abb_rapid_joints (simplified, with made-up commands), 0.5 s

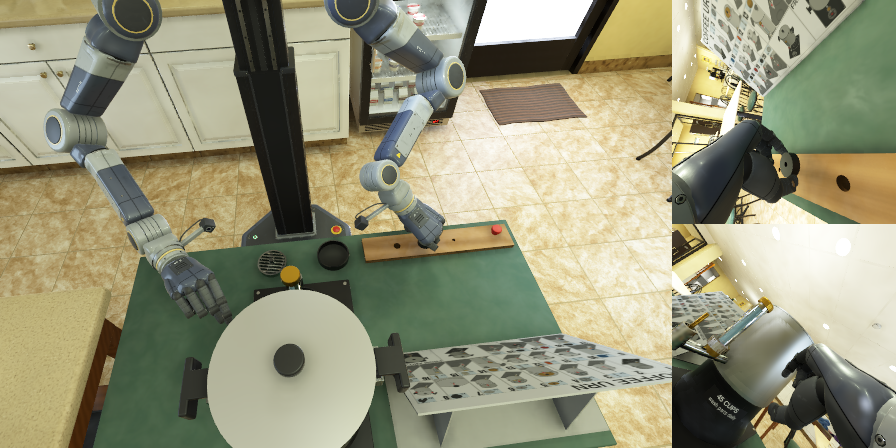R joints 63 43 -108 80 27 19 5, 569 -80 186, 68 41 -61, 40 50 77, 27, tips 15 18 124, 15 76 125, 6 43 74, -10 40 66, -22 39 60. L joints 86 45 -124 99 -6 -84 71, 363 374 59, -24 35 -91, -82 -57 0, 18, tips 15 -24 124, 15 -70 126, 7 -44 67, -9 -41 60, -21 -40 54. Torso joints 649. Base. Camera 830 113 807, -59 4 -81, 10 100 -2
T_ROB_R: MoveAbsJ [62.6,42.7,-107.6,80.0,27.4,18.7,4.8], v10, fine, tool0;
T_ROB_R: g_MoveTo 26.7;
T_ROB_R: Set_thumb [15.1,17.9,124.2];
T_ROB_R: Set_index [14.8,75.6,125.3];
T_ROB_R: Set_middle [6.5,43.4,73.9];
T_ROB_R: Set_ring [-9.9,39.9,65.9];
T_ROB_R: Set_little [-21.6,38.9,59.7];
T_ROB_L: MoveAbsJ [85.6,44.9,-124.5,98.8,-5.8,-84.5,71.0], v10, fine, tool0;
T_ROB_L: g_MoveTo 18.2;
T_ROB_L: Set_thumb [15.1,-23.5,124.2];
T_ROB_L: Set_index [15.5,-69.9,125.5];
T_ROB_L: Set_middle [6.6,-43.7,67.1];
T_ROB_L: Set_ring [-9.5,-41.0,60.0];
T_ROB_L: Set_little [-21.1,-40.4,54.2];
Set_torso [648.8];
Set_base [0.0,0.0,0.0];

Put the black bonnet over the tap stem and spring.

T_ROB_R: MoveAbsJ [62.5,42.7,-107.6,79.9,27.4,18.8,4.8], v10, fine, tool0;
T_ROB_R: g_MoveTo 26.5;
T_ROB_R: Set_thumb [14.9,17.4,124.2];
T_ROB_R: Set_index [14.6,76.0,125.2];
T_ROB_R: Set_middle [6.5,43.4,73.2];
T_ROB_R: Set_ring [-10.0,39.9,65.7];
T_ROB_R: Set_little [-21.7,39.7,58.9];
T_ROB_L: MoveAbsJ [75.3,50.2,-126.2,110.2,-5.4,-81.1,59.8], v300, fine, tool0;
T_ROB_L: g_MoveTo 2.9;
T_ROB_L: Set_thumb [15.2,-29.8,123.2];
T_ROB_L: Set_index [15.7,-64.0,124.5];
T_ROB_L: Set_middle [6.6,-43.7,67.0];
T_ROB_L: Set_ring [-10.0,-40.7,60.2];
T_ROB_L: Set_little [-20.5,-39.6,54.9];
Set_base [-0.1,0.0,0.0];
